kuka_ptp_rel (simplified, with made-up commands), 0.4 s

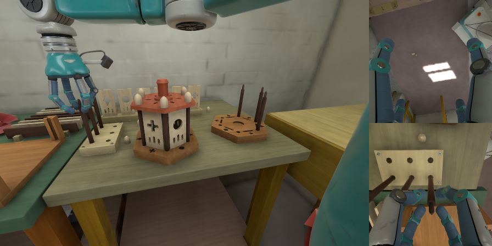R joints 87 27 -71 53 88 -91 -60, 590 -142 137, -1 0 -100, -21 98 0, 26, tips 0 -18 123, 19 0 123, 0 21 123, -20 0 123. L joints 83 87 -54 96 107 -110 122, 421 419 339, 0 1 -100, 0 -100 -1, 126, tips 0 73 123, 73 0 123, 0 -73 123, -73 0 123. Torso joints 424. Base. Head -45 24. Camera 142 -75 254, 64 -65 -42, -71 -70 -1

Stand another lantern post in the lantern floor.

R: PTP_REL {A1 -0.78, A2 -0.46, A3 -0.17, A4 -0.24, A5 -0.53, A6 0.77, A7 -0.02}
R: GRIP(12.3)
R: SET_thumb({thumb_x 0.0, thumb_y 5.9, thumb_z 0.0})
R: SET_index({index_x -5.3, index_y 0.0, index_z 0.1})
R: SET_middle({middle_x 0.0, middle_y -4.2, middle_z 0.1})
R: SET_ring({ring_x 4.2, ring_y 0.0, ring_z 0.1})
